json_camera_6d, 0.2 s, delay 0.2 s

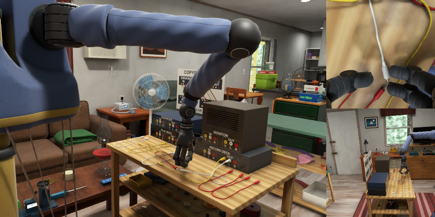R 107 271 1235, -2 98 19, -52 15 -84, 22, tips 0 -23 159, 15 21 160, -15 21 160. Base. Camera 1319, 3 -98 -18
{"arm": {"position": [0.107, 0.271, 1.235], "rotation": [0.855, 0.117, -0.506, -0.519, 0.148, -0.842], "gripper": 0.022, "thumb": [0.000, -0.023, 0.159], "index": [0.015, 0.021, 0.160], "middle": [-0.015, 0.021, 0.160]}, "base": [0.000, 0.000, 0.000]}

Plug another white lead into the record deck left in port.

{"arm": {"position": [0.111, 0.241, 1.286], "rotation": [0.509, 0.164, -0.845, -0.860, 0.067, -0.505], "gripper": 0.022, "thumb": [0.000, -0.024, 0.159], "index": [0.015, 0.021, 0.160], "middle": [-0.015, 0.021, 0.160]}, "base": [0.000, 0.000, 0.000]}
